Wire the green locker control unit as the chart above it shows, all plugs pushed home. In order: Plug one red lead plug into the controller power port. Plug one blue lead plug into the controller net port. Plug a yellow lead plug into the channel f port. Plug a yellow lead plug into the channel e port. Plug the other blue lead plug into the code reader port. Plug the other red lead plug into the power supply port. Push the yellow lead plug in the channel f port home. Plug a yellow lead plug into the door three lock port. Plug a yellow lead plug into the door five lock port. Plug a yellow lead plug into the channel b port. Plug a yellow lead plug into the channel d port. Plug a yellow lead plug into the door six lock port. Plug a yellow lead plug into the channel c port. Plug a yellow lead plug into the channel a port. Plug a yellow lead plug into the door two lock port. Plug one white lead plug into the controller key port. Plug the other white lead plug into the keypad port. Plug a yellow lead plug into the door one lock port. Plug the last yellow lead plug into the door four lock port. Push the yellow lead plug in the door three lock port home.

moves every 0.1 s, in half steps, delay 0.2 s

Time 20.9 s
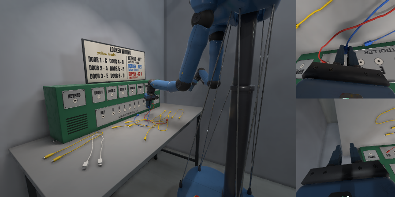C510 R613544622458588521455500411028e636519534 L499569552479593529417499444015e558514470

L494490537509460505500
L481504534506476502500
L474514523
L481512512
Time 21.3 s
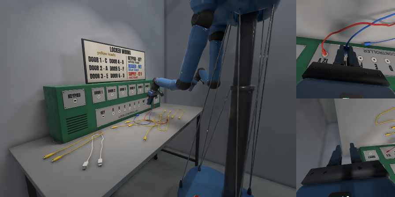C510 R613544622458588521455500411028e636519534 L500565559467591525439500421015e558513475

L492504503500500500500
hold
hold
hold
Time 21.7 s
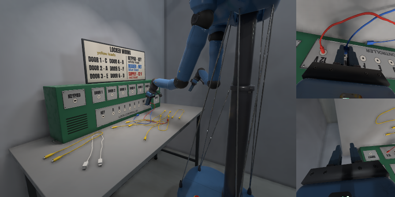C510 R613544622458588521455500410028e636519534 L496568563466591525442500418015e555511479

hold
hold
L497500503
L495500506499498501500
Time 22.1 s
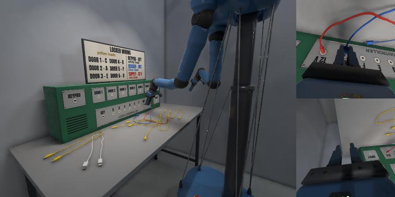C510 R613544622458588521455500410028e636519534 L496567562466591525442500418015e555511479

L493500507
L493500507
L492500506
L488500508
